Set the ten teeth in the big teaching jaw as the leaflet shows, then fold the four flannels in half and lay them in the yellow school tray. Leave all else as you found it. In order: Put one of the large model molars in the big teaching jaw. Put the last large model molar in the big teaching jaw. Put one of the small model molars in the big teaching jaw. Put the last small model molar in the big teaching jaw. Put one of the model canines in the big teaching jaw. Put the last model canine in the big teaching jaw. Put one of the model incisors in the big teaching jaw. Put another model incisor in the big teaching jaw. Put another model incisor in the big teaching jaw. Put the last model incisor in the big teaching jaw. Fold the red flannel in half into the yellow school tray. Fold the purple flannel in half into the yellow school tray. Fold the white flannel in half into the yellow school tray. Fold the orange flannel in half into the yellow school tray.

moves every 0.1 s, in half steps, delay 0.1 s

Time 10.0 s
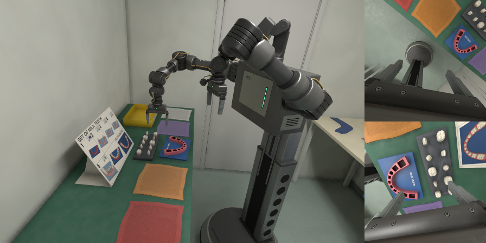C525 R471652557502600497401502511110e503559605 L548595492500600500466500594110e553510432

R490492503e497486493
R496498501501498502500
hold
hold
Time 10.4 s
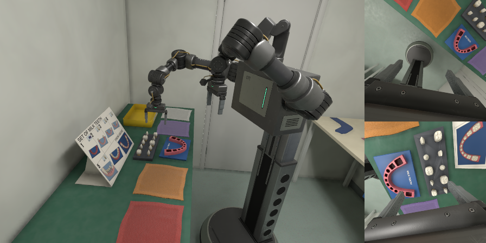C525 R469650558500600500400500508110e502556603 L548595492500600500466500594110e553511432

hold
R499512498500500500493
R495526497500500500483
R491542495
R489548493500498500475
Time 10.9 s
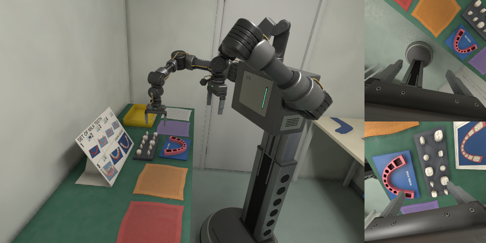C525 R469654557500600500400500508099e501557602 L548595492500600500466500594110e553510432

R489556493
R488558492500498500488
R487560493
R487560493501500502490
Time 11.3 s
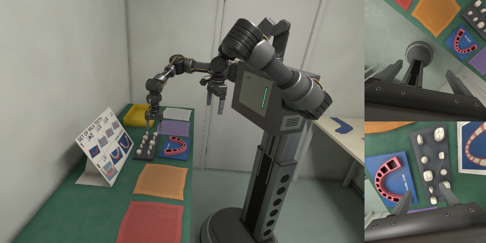C525 R467664556501600500400501506069e499564598 L548595492500600500466500594110e553510432

R488558494
R489554493498500501493
R491546495498498501500e494526479
R492538493e494520479
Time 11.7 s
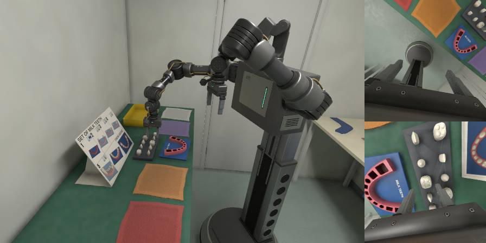C525 R464675555500600500400500507051e498571594 L548595492500600500466500594110e553510432

R495522497
hold
hold
hold
hold
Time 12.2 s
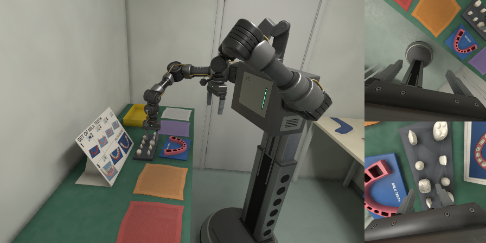C525 R463679554500600500400500506051e497574591 L548595492500600500466500594110e553511432

R500510500
R500520500
R501530502
R501532502
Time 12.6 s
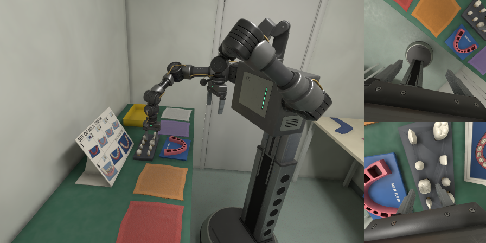C525 R463681554500600500400500506051e497575591 L548595492500600500466500594110e553511432

R501532502
R501528502
hold
R502506499
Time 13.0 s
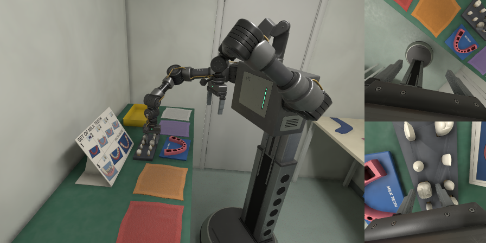C525 R463687555500600500400500506051e497579589 L548595492500600500466500594110e553511432

hold
R500500500500500500460
R500500500500500500460
R500500500500500500460
R500500500500500500460
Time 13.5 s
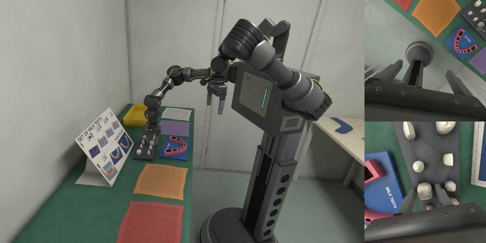C525 R464688555500600500400500506042e497579589 L548595492500600500466500594110e553511432

R500500500500500500490
R500500500500500500490
R500500500500500500490
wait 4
R502486499
R502470499
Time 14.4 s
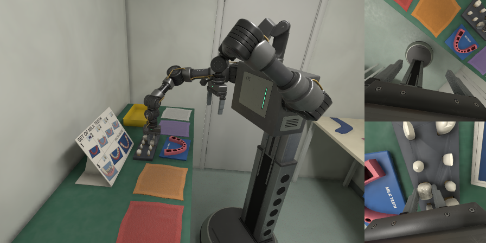C525 R464688555500600500400500506032e497579589 L548595492500600500466500594110e553511432

R500460500
R500458500
R500460500
R500458500
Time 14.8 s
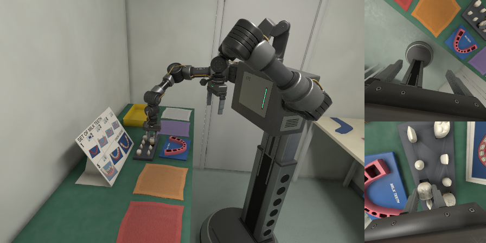C525 R464681555500600500400500506032e497576591 L548595492500600500466500594110e553511432

R500460500e501468507
R502460499500502500500
R504468499502508499500
R509476495502514499500
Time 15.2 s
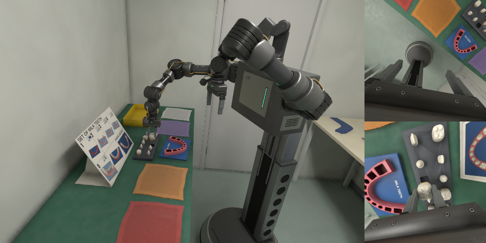C525 R464673555500600500400500506032e498570593 L548595492500600500466500594110e553511432

R511484491500518500500
R515488490500522500500
R517490489500524500500
R520490486500526500500
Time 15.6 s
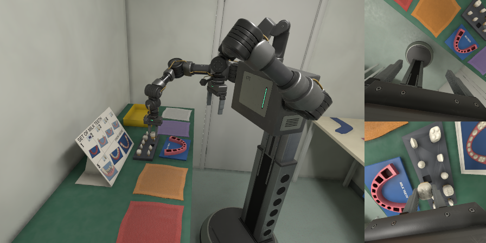C525 R466670553500600500402500519032e498568594 L548595492500600500466500594110e553511432

R521492485500528500500
R523494484500530500500
R525494483500532500500
R527496483500532500500
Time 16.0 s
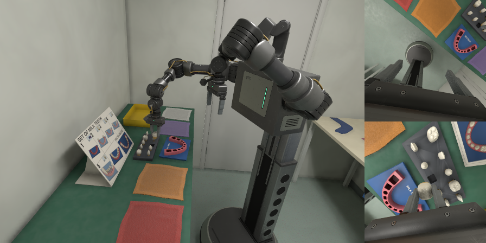C525 R470669551500600500407500537032e498569595 L548595492500600500466500594110e553511432

R526496481499534498500
R527498483499536498500
R528496480500536500500
R529498479500536500500e498500494
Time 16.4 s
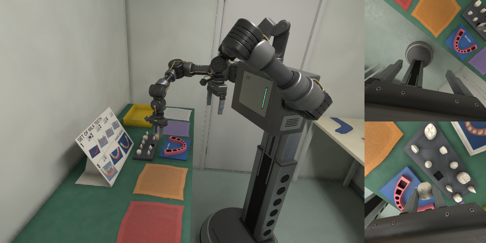C525 R475668547500600500418500557032e498570595 L548595492500600500466500594110e553511432

R529498479500536500500
R531500481500536500500
R531502481500536500500
R531502481500536500500
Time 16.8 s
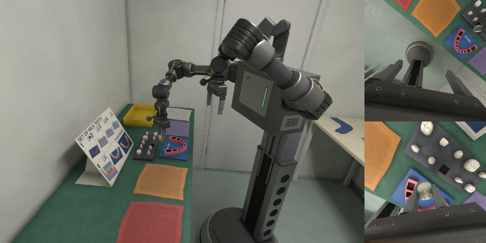C525 R480668544500600500434500575032e498571594 L548595492500600500466500594110e553510432

R528504480500534500500
R526504481500534500500
R525504483500532500500
R523506484500532500500
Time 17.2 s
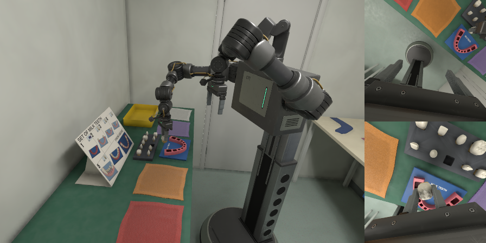C525 R486669540500600500453500588032e498573593 L548595492500600500466500594110e553511432

R523506484499530498500
R521508485500528500500
R518508488500526500500
R517510489500524500500
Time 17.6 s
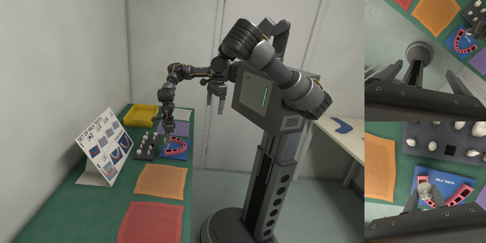C525 R490670537500600500471500596032e498575591 L548595492500600500466500594110e553511432

R514512492500522500500
R512516493500518500500
R506520495e499510493
R503524497e500510497
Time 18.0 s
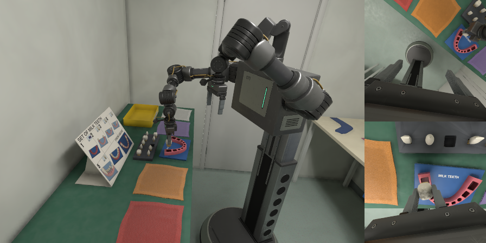C525 R492673536500600500484500599032e497578590 L548595492500600500466500594110e553511432

R500526500e501512494
R501524502500500500500
R500516500
hold
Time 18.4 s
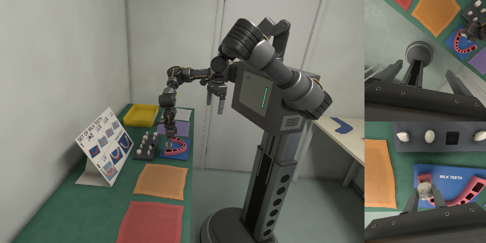C525 R492677536500600500485500599032e498580589 L548595492500600500466500594110e553510432

hold
hold
R500506500
R500514500
R502518499
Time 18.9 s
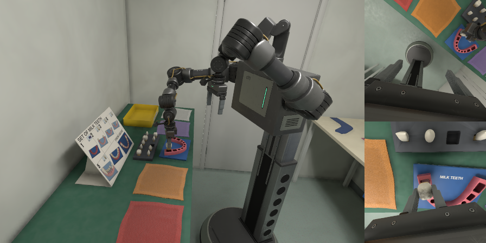C525 R492678535500600500485500599032e498581589 L548595492500600500466500594110e553510432

R502516499
R502514499
R500514500
R500514500
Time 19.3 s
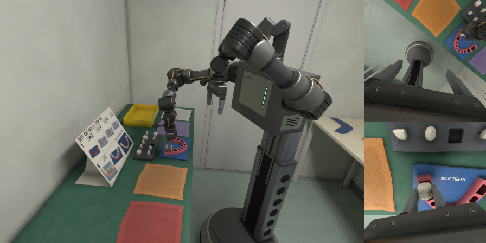C525 R492682535500600500484500599032e498583588 L548595492500600500466500594110e553510432

R500516500
R500516500
R500514500
R502508499
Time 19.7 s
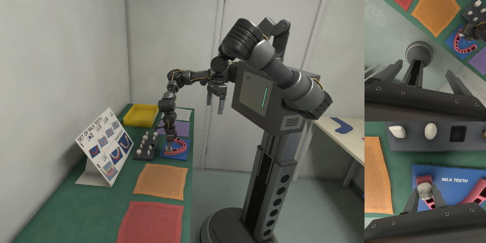C525 R492685536500600500484500599032e498585587 L548595492500600500466500594110e553510432

hold
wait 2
R500500500
R500502500
R500504500
